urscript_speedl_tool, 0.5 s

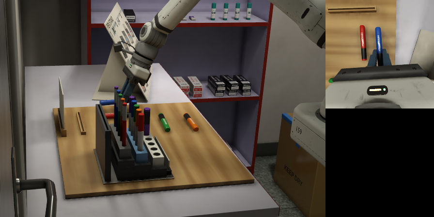R -100 576 1582, -40 91 -12, -31 -1 95, 15. Base. Camera 630, 2 36 93, 100 -4 0

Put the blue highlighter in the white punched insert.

speedl(in_tool([-0.026, -0.089, -0.060, -0.17, -0.17, -0.63]), a=5)
rq_move(254)
set_base([0.000, 0.000, 0.000])
